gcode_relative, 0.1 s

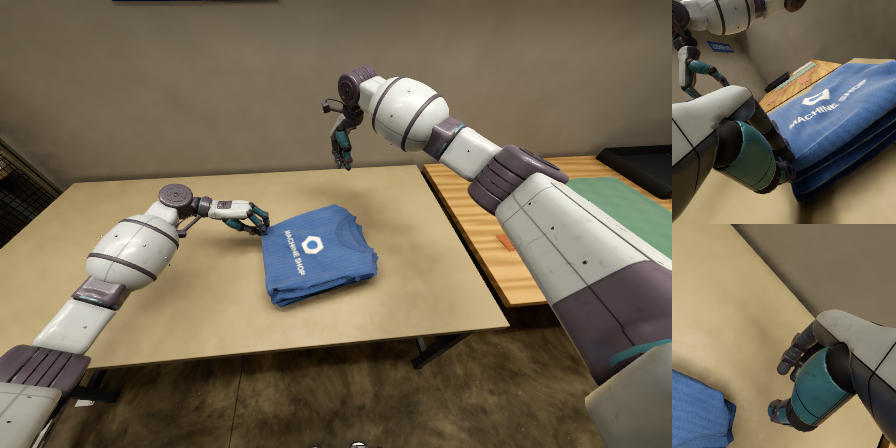R 868 -97 223, -36 -11 -93, 89 27 -38, 37, tips 21 29 153, 30 86 155, 5 86 154. L 695 204 88, 3 -47 -88, -7 88 -47, 0, tips 21 -46 153, 29 -65 155, 6 -65 154. Base. Head -5 48. Camera 178 -7 672, 67 -6 -74, -9 -100 0

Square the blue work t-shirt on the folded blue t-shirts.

T2 G91 G1 X0.0 Y0.0 Z0.0 A0.0 B0.0 C0.0 S28.3
T2 M100 (thumb) -0.1 3.3 -0.3
T2 M100 (index) 1.0 -3.6 -0.4
T2 M100 (middle) -0.3 -6.0 0.5
